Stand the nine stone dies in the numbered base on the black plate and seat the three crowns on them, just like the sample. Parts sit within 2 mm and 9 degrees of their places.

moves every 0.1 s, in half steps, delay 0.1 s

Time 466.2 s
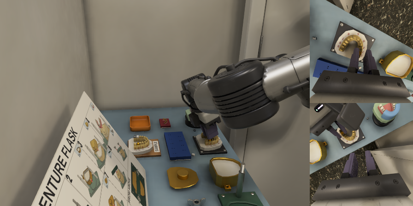C523 R573586451448582525524485596022e661587473 L546605442532594508540494409015e540536361

L470502493476428515500e495488503
L474502495479428515500e495488503
L474502495482426516500e498494504
L475504494485426517500e499500503
L475508494487426517500
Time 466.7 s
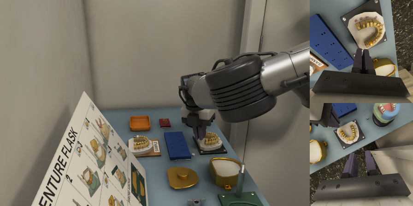C523 R573586451448582525524485596022e661587473 L538605441515599503589488456004e539534362

L478514495489428516500
L483528496492446514500
L491536496496468509500
L497526499499486506500
L500510500
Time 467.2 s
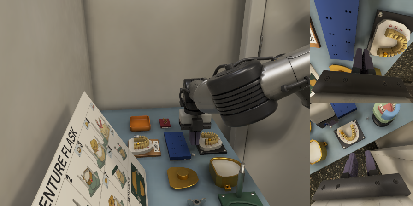C523 R573586451448582525524485596022e661587473 L533611439502600499600499508004e541537363

L500500500500500500500
hold
L500502500
L500512500
L500520500
